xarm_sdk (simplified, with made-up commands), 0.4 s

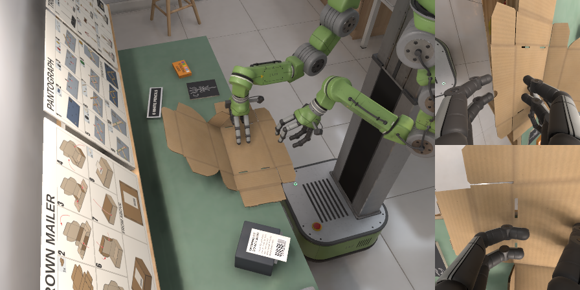R 472 -124 810, 0 -16 -99, 8 98 -15, 68, tips 18 21 114, 18 105 127, -18 105 127, -18 17 119. L 340 51 858, 56 -4 -83, 82 -8 56, 52, tips 18 34 147, 18 -34 147, -18 -34 147, -18 34 147. Base. Camera 823 894 1919, -17 -63 -76, -96 27 -1
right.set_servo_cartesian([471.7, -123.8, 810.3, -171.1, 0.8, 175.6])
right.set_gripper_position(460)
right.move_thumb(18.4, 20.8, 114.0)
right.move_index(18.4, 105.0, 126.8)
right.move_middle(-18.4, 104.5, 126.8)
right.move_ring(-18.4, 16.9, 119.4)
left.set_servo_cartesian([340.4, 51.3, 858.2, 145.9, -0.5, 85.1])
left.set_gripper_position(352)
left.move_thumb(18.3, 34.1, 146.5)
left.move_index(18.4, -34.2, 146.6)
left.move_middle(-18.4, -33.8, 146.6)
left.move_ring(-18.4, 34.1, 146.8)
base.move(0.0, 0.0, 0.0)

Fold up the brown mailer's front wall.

right.set_servo_cartesian([467.9, -127.6, 796.7, -166.0, 0.1, 175.4])
right.set_gripper_position(359)
right.move_thumb(18.4, 20.8, 114.1)
right.move_index(18.4, 93.0, 136.8)
right.move_middle(-18.4, 96.0, 133.7)
right.move_ring(-18.4, 16.8, 119.4)
left.set_servo_cartesian([357.5, 50.3, 810.0, 146.1, -0.8, 86.4])
left.set_gripper_position(355)
left.move_thumb(18.3, 34.0, 146.5)
left.move_index(18.4, -34.1, 146.9)
left.move_middle(-18.4, -34.2, 146.6)
left.move_ring(-18.4, 34.4, 146.8)
